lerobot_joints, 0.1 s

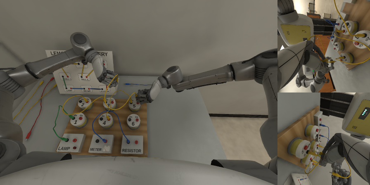R joints 75 52 -107 109 -5 41 -18, 445 28 144, 15 90 -42, -99 16 0, 0, tips 18 41 122, 19 61 124, 7 49 68, -11 46 60. L joints 52 60 -53 99 -46 83 32, 480 127 227, 11 -74 -67, 99 15 0, 0, tips 18 -41 122, 20 -63 124, 7 -49 68, -11 -47 60. Torso joints 777. Base. Camera 130 4 616, 59 2 -81, 4 -100 0
{"right_j1.pos": 74.8, "right_j2.pos": 52.3, "right_j3.pos": -106.6, "right_j4.pos": 108.7, "right_j5.pos": -5.3, "right_j6.pos": 40.8, "right_j7.pos": -17.6, "right_grip.pos": 0, "right_thumb_x.pos": 18.0, "right_thumb_y.pos": 40.8, "right_thumb_z.pos": 122.4, "right_index_x.pos": 19.0, "right_index_y.pos": 60.8, "right_index_z.pos": 123.7, "right_middle_x.pos": 7.1, "right_middle_y.pos": 48.6, "right_middle_z.pos": 68.0, "right_ring_x.pos": -11.1, "right_ring_y.pos": 46.2, "right_ring_z.pos": 60.0, "left_j1.pos": 51.8, "left_j2.pos": 60.4, "left_j3.pos": -53.3, "left_j4.pos": 98.9, "left_j5.pos": -46.0, "left_j6.pos": 82.6, "left_j7.pos": 32.3, "left_grip.pos": 0, "left_thumb_x.pos": 18.1, "left_thumb_y.pos": -40.6, "left_thumb_z.pos": 121.6, "left_index_x.pos": 20.2, "left_index_y.pos": -62.9, "left_index_z.pos": 123.6, "left_middle_x.pos": 7.0, "left_middle_y.pos": -48.7, "left_middle_z.pos": 67.6, "left_ring_x.pos": -10.9, "left_ring_y.pos": -46.9, "left_ring_z.pos": 60.4, "t1.pos": 776.9, "forward.pos": 0.0, "left.pos": 0.0, "turn_left.pos": 0.0}

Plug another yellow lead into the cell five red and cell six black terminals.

{"right_j1.pos": 73.0, "right_j2.pos": 51.1, "right_j3.pos": -106.9, "right_j4.pos": 107.0, "right_j5.pos": -5.9, "right_j6.pos": 40.5, "right_j7.pos": -18.8, "right_grip.pos": 0, "right_thumb_x.pos": 16.0, "right_thumb_y.pos": 51.8, "right_thumb_z.pos": 117.4, "right_index_x.pos": 21.0, "right_index_y.pos": 49.8, "right_index_z.pos": 117.7, "right_middle_x.pos": 7.1, "right_middle_y.pos": 48.8, "right_middle_z.pos": 68.8, "right_ring_x.pos": -11.1, "right_ring_y.pos": 46.3, "right_ring_z.pos": 60.0, "left_j1.pos": 51.8, "left_j2.pos": 60.4, "left_j3.pos": -53.3, "left_j4.pos": 98.8, "left_j5.pos": -46.0, "left_j6.pos": 82.6, "left_j7.pos": 32.3, "left_grip.pos": 0, "left_thumb_x.pos": 18.6, "left_thumb_y.pos": -51.3, "left_thumb_z.pos": 118.0, "left_index_x.pos": 21.7, "left_index_y.pos": -50.0, "left_index_z.pos": 116.6, "left_middle_x.pos": 7.0, "left_middle_y.pos": -49.2, "left_middle_z.pos": 67.9, "left_ring_x.pos": -10.9, "left_ring_y.pos": -46.9, "left_ring_z.pos": 60.4, "t1.pos": 777.0, "forward.pos": 0.0, "left.pos": 0.0, "turn_left.pos": 0.0}
